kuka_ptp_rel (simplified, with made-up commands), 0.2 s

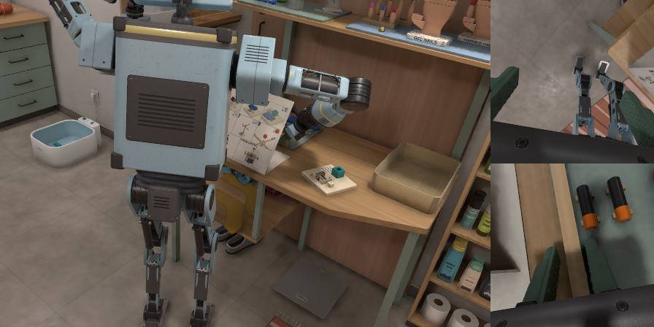R joints 46 85 -73 110 -70 24 -61, 353 -373 26, 33 52 -79, 85 -53 1, 29. L joints -13 135 39 119 -54 74 -130, 380 261 358, 0 0 -100, 0 -100 0, 110. Torso joints 486. Base. Camera -1281 -305 900, 85 4 -53, 10 -99 8

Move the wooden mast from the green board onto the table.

R: PTP_REL {A1 0.00, A2 -0.07, A3 0.06, A4 -0.12, A5 0.24, A6 0.23, A7 -0.41}
